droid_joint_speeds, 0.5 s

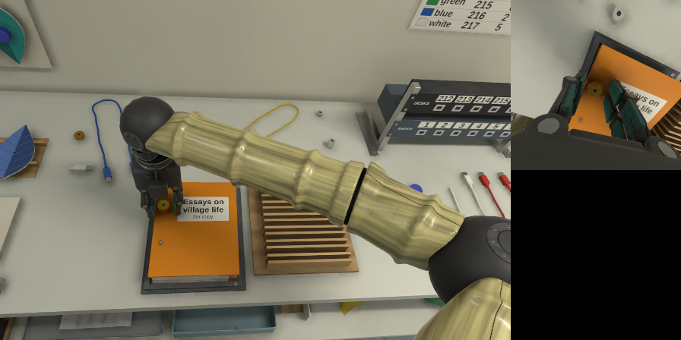R joints 90 3 81 104 88 81 53, 539 260 879, 0 0 -100, 74 -67 0, 40. Torso joints 640. Camera 306 -67 1522, 53 29 -80, 60 -79 11

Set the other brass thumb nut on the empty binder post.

[0.08, 0.04, 0.22, 0.04, 0.06, -0.09, -0.11, 0.61, -0.011]
